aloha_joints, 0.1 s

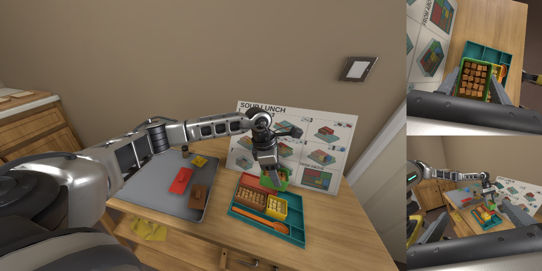R joints -4 46 44 123 -47 87 -52, 303 -267 1147, 26 95 -15, 95 -23 21, 110. L joints 67 32 -67 87 -98 74 -26, 521 64 924, 12 -45 -88, -96 -27 0, 58. Torso joints 413. Base. Head 37 34. Camera 111 53 1305, 66 50 -56, 60 -80 0
[1.170, 0.552, -1.167, 1.511, -1.717, 1.286, -0.447, 0.52, -0.064, 0.800, 0.760, 2.148, -0.828, 1.524, -0.905, 1.00, 0.413, 0.000, 0.000, 0.000, 0.647, 0.595]

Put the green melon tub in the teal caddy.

[1.198, 0.385, -1.191, 1.338, -1.726, 1.272, -0.512, 0.47, -0.064, 0.800, 0.761, 2.149, -0.828, 1.524, -0.905, 1.00, 0.413, 0.000, 0.000, 0.000, 0.645, 0.595]
